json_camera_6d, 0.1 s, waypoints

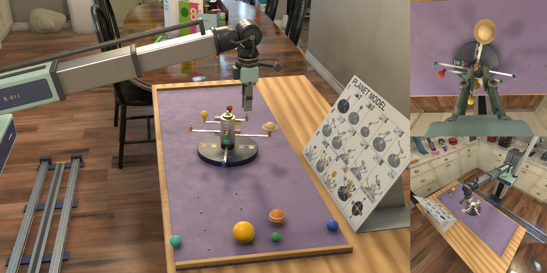R 131 -100 1552, 2 88 47, 14 46 -88, 16. Camera 819, -2 -88 -47
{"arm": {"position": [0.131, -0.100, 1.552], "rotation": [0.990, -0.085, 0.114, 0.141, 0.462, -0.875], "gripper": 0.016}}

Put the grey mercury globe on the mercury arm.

{"arm": {"position": [0.132, -0.092, 1.555], "rotation": [0.990, -0.083, 0.114, 0.139, 0.464, -0.875], "gripper": 0.000}}
